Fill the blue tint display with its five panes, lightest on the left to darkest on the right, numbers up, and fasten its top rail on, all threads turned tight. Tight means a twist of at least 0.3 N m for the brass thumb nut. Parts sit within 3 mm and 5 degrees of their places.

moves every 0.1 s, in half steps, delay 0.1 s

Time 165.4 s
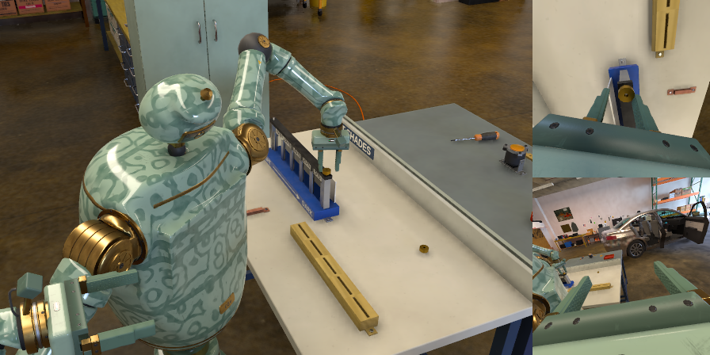C531 R453638397592507539539497408110e386701393 L546713623501600500403501476041e492613615

L515500501501382496500
L511500504501382496500e508490492
L510500506501382496500
L509500504501382496500
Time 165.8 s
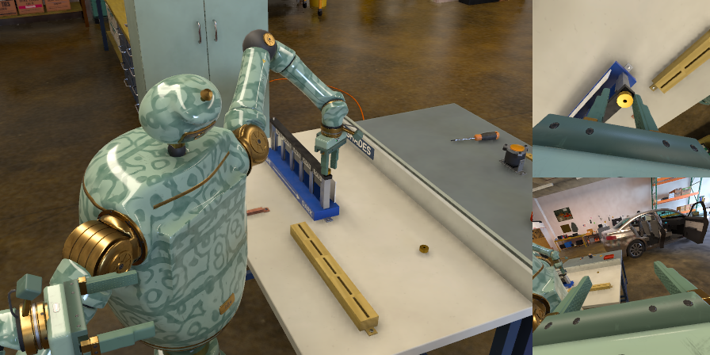C531 R453638396592507539539498408110e386701393 L547713622501600501456501410039e494611612

L505500503501382498500
L500500502501382498461
L498498500501412498500
L499498502502456500500
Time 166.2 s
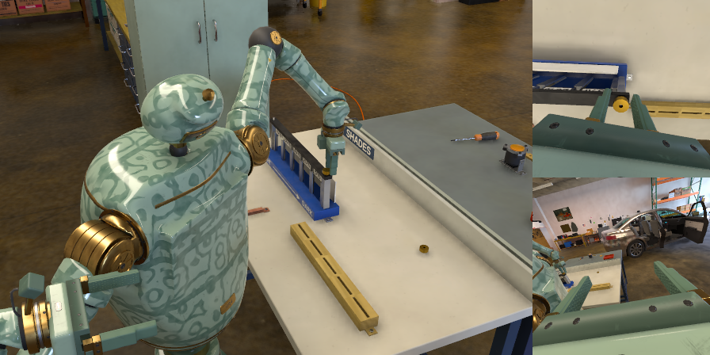C531 R454638396592507539539498408110e386701393 L548713622502600501529500404023e498608610

hold
hold
hold
hold
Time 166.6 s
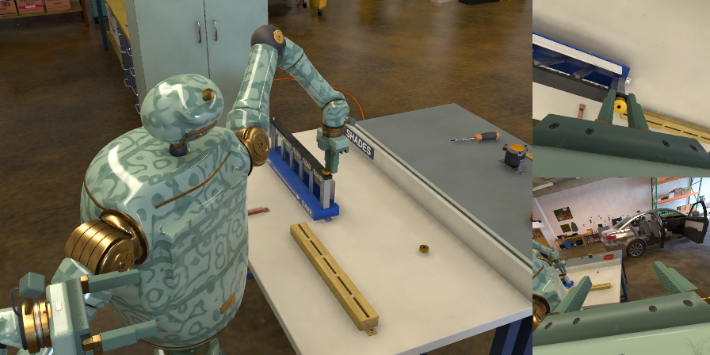C531 R454638397592507539539498408110e386701393 L549713623502600502548501412021e499607609

L500498498500500500500
hold
L498498499
hold
L500498498500500500500
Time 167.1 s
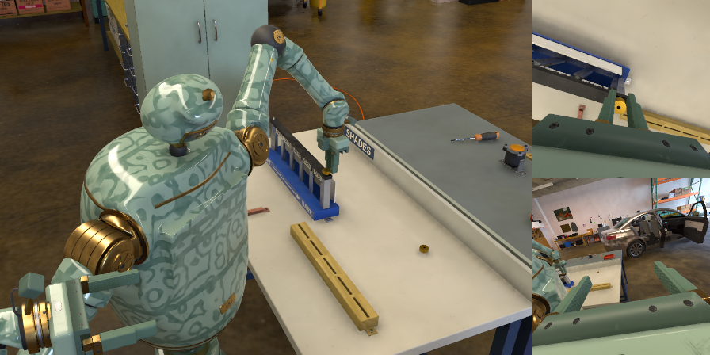C531 R454638396592507539539498408110e386701393 L549713623503600502548501412020e499607609

hold
hold
hold
L498498499500500500519
hold
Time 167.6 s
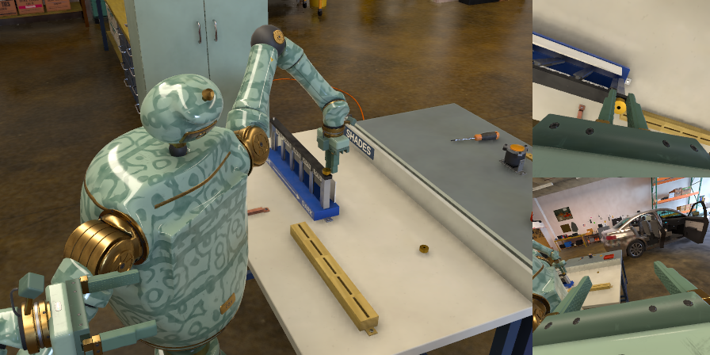C531 R454638396592507539539498408110e386701393 L549713623503600502548501412021e499607609

hold
L500500500
hold
hold
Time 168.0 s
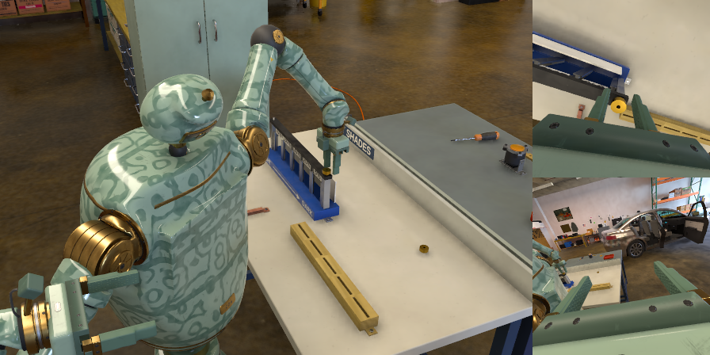C531 R454638396592507539539498408110e386701393 L549713623503600502548501412038e499607609

hold
L483498490496458501500
L471500482496412501500
L478500487498390500500
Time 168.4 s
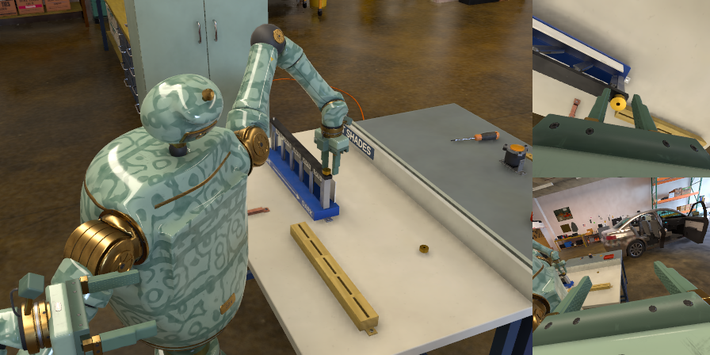C531 R454638396592507539539498408110e386701393 L546713621502600501572499431038e499605607

L492500494498386499500
L500500500498386499500
L498500500498388499500
L500500500500388498500
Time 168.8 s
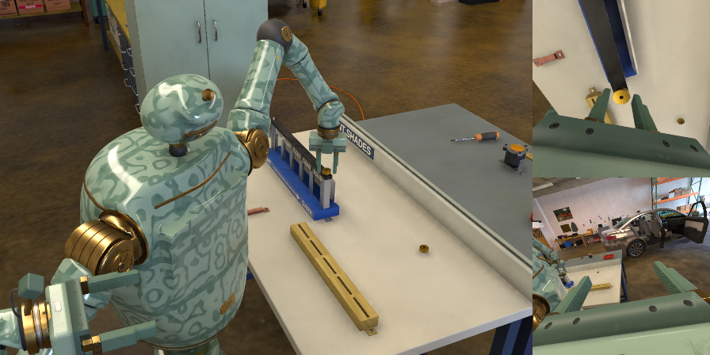C531 R454638396592507539539498408110e386701393 L545713620503600500600497508038e505601601

L500498500500390498500
L500498500498390499500
L498500500498388499500
L498500500498388499500
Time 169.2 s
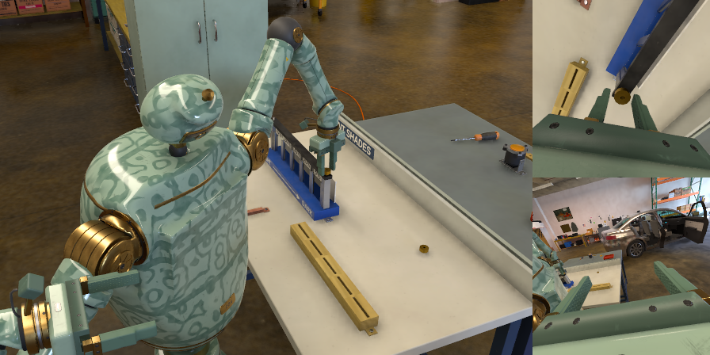C531 R454638396592507539539498408110e386701393 L545713620505600502561496579038e512598595

L500500500500390498500e529496475
L500500500498388499500
L498500500498390499500
L498500500498388499500
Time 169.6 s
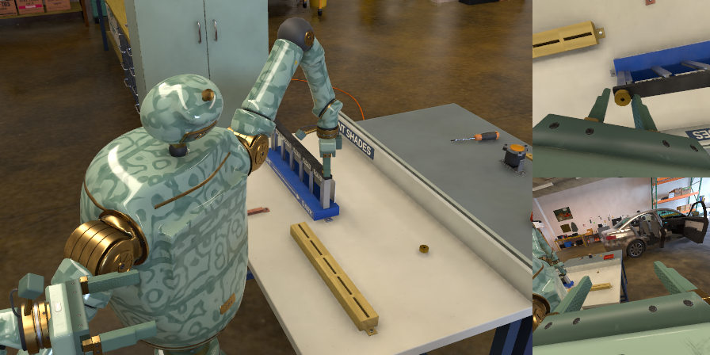C531 R454638396592507539539498408110e386701393 L545713621505600503483498599038e519598589

L500500500498396499462
L500498500500434500500
L500498500500476500500
L500498500
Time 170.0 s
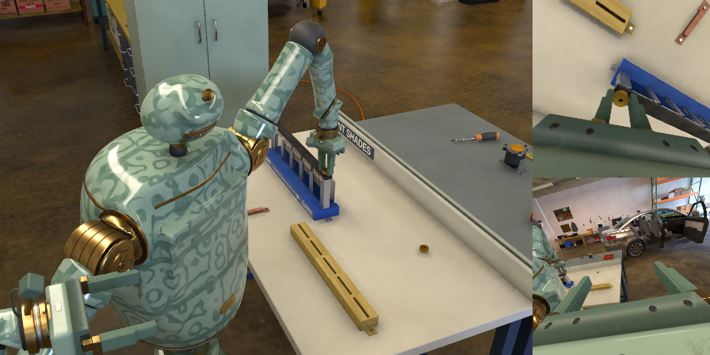C531 R454638396592507539539498408110e386701393 L545713621504600504438500578026e524598585

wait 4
L502498500
hold
hold
L502496500500530500500
L500498500500560502500
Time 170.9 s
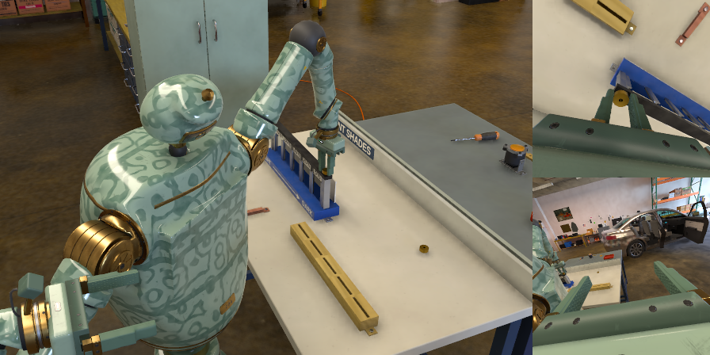C531 R454638396592507539539498408110e386701393 L545713621504600504440500580026e523598586

L500498500502570501500e474496520
L502496500502572501500
L502498500502572501500
L502498500502572501500
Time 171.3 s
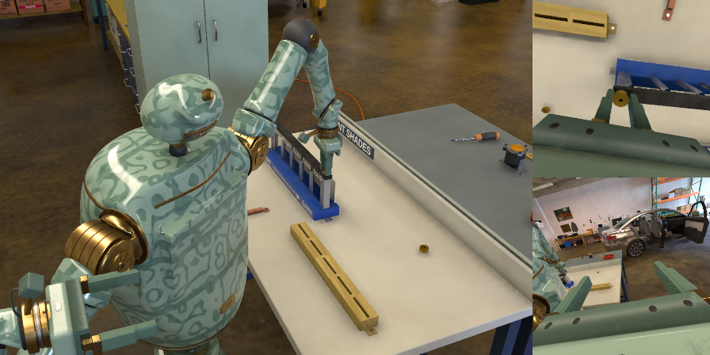C531 R454638397592507539539497408110e386701393 L545713621504600503486498599026e518598590

L502498500502574501500
L502498500502572500500
L502498500502572500500
L501498498504572499500
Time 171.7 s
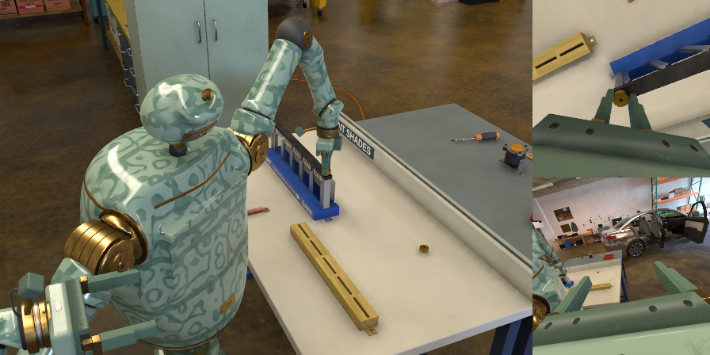C531 R454638397592507539539498408110e386701393 L545713621503600503538496593026e514598594

L501498498504572501500
L501498498502572501500
L501498498502572500500e472504521
L501498498500572500500
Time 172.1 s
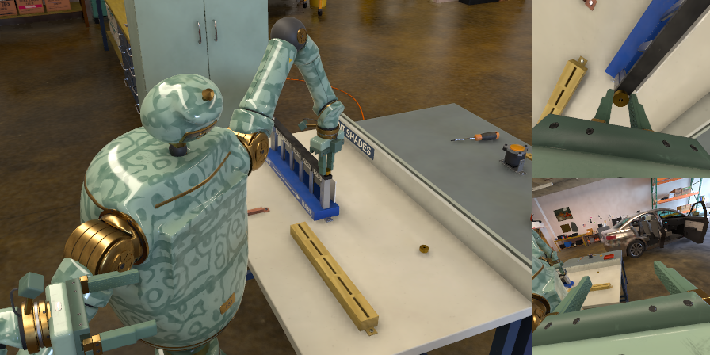C531 R454638397592507539539498408110e386701393 L545714621503600504579495561026e510599597

L501496498500572502500
L501496496500572502500
L501496496500572502500
L501496496500572502500
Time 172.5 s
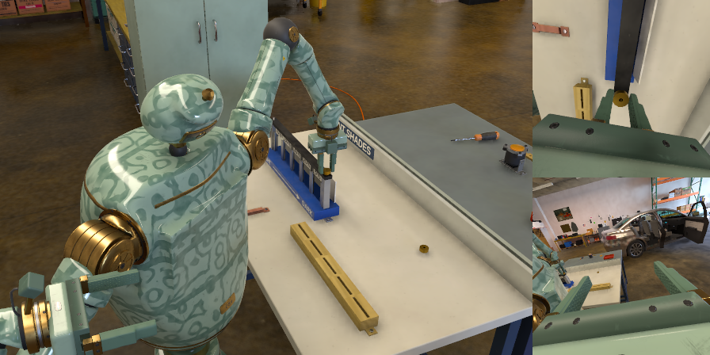C531 R454638397592507539539498408110e386701393 L545714622504600504598496520026e507600600

L501496496500572502500
L501496496502572501500
L499496496502572501500
L499496496500572502500
